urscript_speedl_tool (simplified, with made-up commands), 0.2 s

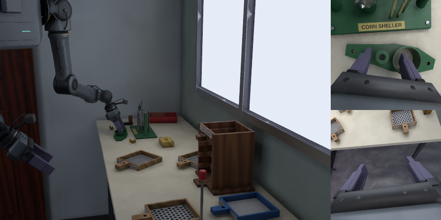R -362 418 1043, 70 67 25, 34 0 -94, 94. L -248 580 1968, 42 91 -1, -1 0 -100, 67. Base. Camera 1408, 0 23 97, 100 0 0

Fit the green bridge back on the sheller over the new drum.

right: speedl(in_tool([0.000, 0.000, 0.000, 0.00, 0.00, 0.00]), a=5)
right: rq_move(0)
left: speedl(in_tool([0.000, 0.000, 0.000, 0.00, 0.00, 0.00]), a=5)
left: rq_move(183)
set_base([0.000, 0.000, 0.00])
